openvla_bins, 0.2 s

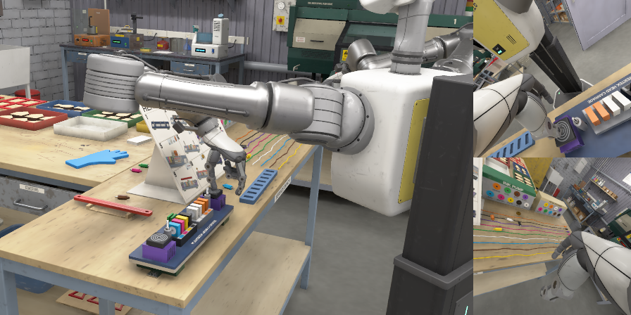R 325 -168 1693, -5 95 31, -46 -30 83, 43, tips 12 10 134, 17 92 135, 7 47 80, -11 44 71. L -27 77 1229, -6 95 31, -95 -15 28, 32, tips 13 -18 134, 17 -84 135, 7 -47 80, -11 -43 71. Base. Camera 551, 5 -95 -31

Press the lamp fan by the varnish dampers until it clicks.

128 128 129 128 128 128 107 128 128 128 128 128 128 128 128 128 128 128 128 129 134 129 128 129 127 78 128 128 128 128 128 128 128 128 128 128 128 128 128 128 128
